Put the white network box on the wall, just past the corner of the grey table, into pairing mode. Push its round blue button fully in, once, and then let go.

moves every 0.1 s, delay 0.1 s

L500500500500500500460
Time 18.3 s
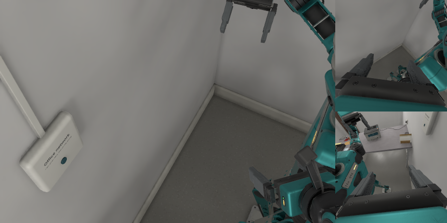C557 R543670414473552419406502533094e600697484 L552672326478566572596500529094e578690238

L492500501500497500460
L480499502500494500460
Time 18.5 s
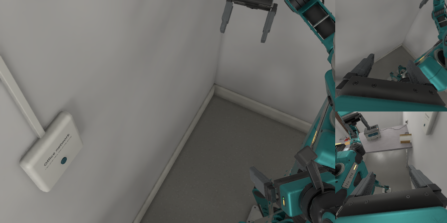C557 R543670414473552419406502533094e600697484 L551672326477566572595501530086e578690238

L466499504500489500460
L452499506501484501460
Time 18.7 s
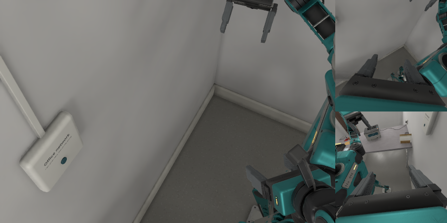C557 R543670414473552419406502533094e600697484 L546671326473566570594500535068e578688239

L445499506501481501460
L443498506501481501460
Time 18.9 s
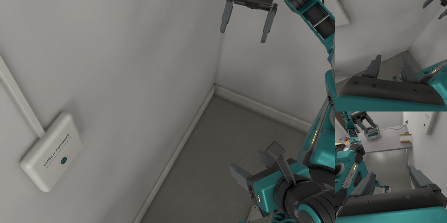C557 R543670414473552419406502533094e600697484 L534671328464565566588500547050e578684239

L443499506501481501460e503462513
L443500506501480501463
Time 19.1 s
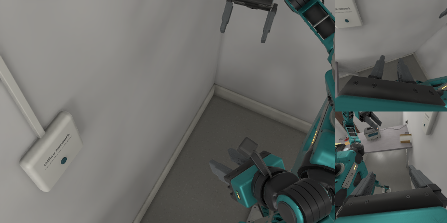C557 R543670414473552419406502533094e600697484 L522671329455565561580500559032e578677241

L443500505501480502500
L444501505501481501500
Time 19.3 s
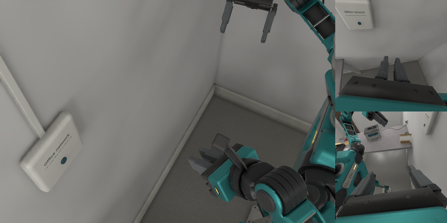C557 R543670414473552419406502533094e600697484 L509671330446565553571500571014e579668245

L444502505501481501500e485461527
L444504506501480502500e473469526
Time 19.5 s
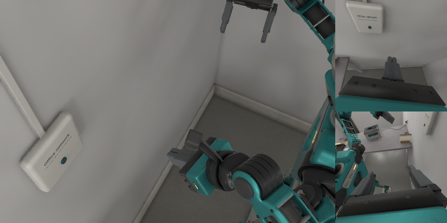C557 R543670414473552419406502533094e600697484 L497672331439565545560500580000e577658250

L444506506501480502500e465477525
L445507505501481501500e461482526
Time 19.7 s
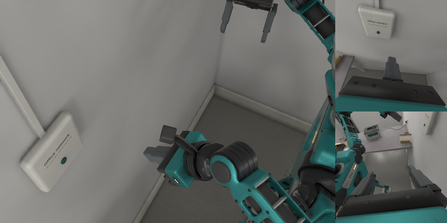C557 R543670414473552419406502533094e600697484 L485673332432564536547501588000e571651256

L451509504501483501500e463488524
L459510504501485501500e467494521
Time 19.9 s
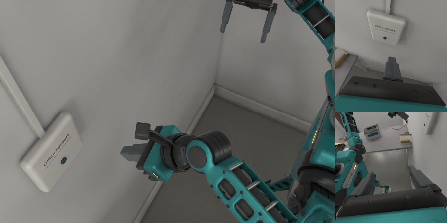C557 R543670414473552419406502533094e600697484 L473675333428564526535501594000e562647261

L470510503501488502500e473499515
L479509502501491501500e479502509
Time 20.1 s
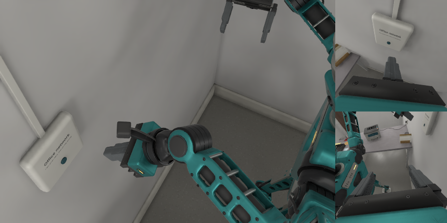C557 R543670414473552419406502533094e600697484 L465677334425564519525501597000e555645266

L488506501501495501500e487503505
L495503500e495502502
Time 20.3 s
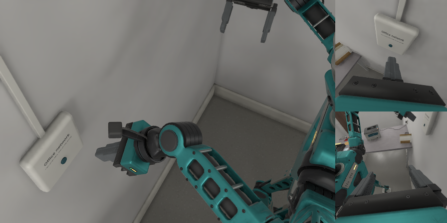C557 R543670414473552419406502533094e600697484 L461679334424563515519500598000e550646269

Le499500500
hold
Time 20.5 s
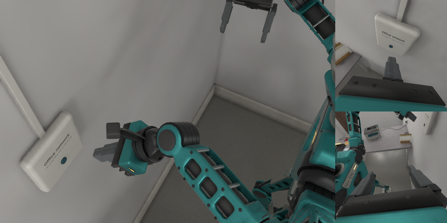C557 R543670414473552419406502533094e600697484 L460680334423563514518500598000e549646269

hold
L494506500
